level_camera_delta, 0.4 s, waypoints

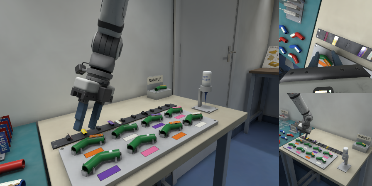R -154 180 377, -31 92 -23, 42 35 83, 41. Camera 235, -1 25 97, 100 4 0

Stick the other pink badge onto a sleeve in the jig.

R472498519514429555500
